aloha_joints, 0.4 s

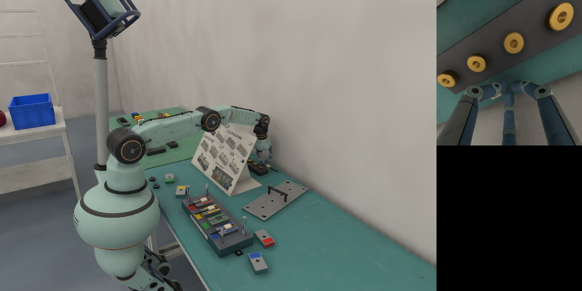R joints -8 72 29 -3 63 -25, 719 94 28, 14 -1 -99, 83 55 11, 11, tips 0 -14 147, 12 7 146, -12 7 146. Torso joints 280. Base. Camera -212 -1094 765, 44 81 -39, 88 -48 -2
[-0.134, 1.264, 0.509, -0.047, 1.100, -0.436, 0.08, 0.000, -0.014, 0.147, 0.012, 0.007, 0.146, -0.012, 0.007, 0.146, 0.280, 0.000, 0.000, 0.000]

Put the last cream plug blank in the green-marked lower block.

[-0.120, 1.264, 0.513, -0.044, 1.095, -0.451, 0.09, 0.000, -0.014, 0.147, 0.012, 0.007, 0.147, -0.012, 0.007, 0.147, 0.280, 0.000, 0.000, 0.000]
